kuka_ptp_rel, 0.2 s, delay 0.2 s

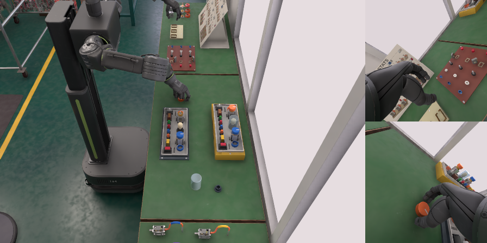R joints 102 31 -133 127 42 -76 131, 443 -136 14, 1 0 -100, 94 -35 1, 45, tips 12 11 105, 20 68 106, 5 68 105, -8 34 56, -18 33 50. L joints 127 103 -113 132 83 -69 17, 393 359 191, 0 0 -100, -97 26 0, 36, tips 13 -15 105, 20 -64 106, 6 -64 105, -9 -34 55, -18 -33 50. Torso joints 724. Base. Camera 448 -1297 1090, 0 68 -74, 100 0 1

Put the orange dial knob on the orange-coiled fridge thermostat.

R: GRIP(34.0)
R: SET_thumb({thumb_x 0.0, thumb_y 3.0, thumb_z 0.0})
R: SET_index({index_x 0.0, index_y -2.0, index_z 0.0})
R: SET_middle({middle_x 0.0, middle_y -2.0, middle_z 0.0})
L: GRIP(36.6)
